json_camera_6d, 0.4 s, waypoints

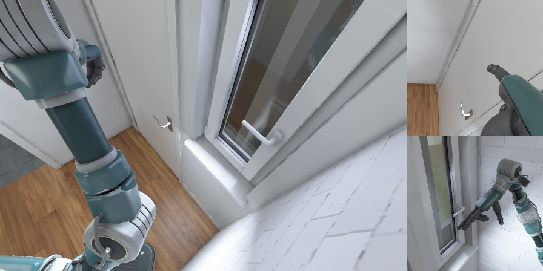R -274 -109 411, -25 52 82, -16 -86 49, 96, tips 15 -12 123, 27 143 97, 4 155 100, -10 36 101, -21 39 96. Camera 2050, 9 -52 -85
{"arm": {"position": [-0.274, -0.109, 0.411], "rotation": [-0.956, 0.005, -0.293, -0.155, -0.857, 0.491], "gripper": 0.096, "thumb": [0.015, -0.012, 0.123], "index": [0.027, 0.143, 0.097], "middle": [0.004, 0.155, 0.100], "ring": [-0.010, 0.036, 0.101], "little": [-0.021, 0.039, 0.096]}}

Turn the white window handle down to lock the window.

{"arm": {"position": [-0.203, -0.105, 0.427], "rotation": [-0.850, 0.112, -0.515, -0.301, -0.905, 0.300], "gripper": 0.096, "thumb": [0.015, -0.012, 0.123], "index": [0.027, 0.143, 0.097], "middle": [0.004, 0.157, 0.098], "ring": [-0.009, 0.036, 0.102], "little": [-0.019, 0.039, 0.094]}}
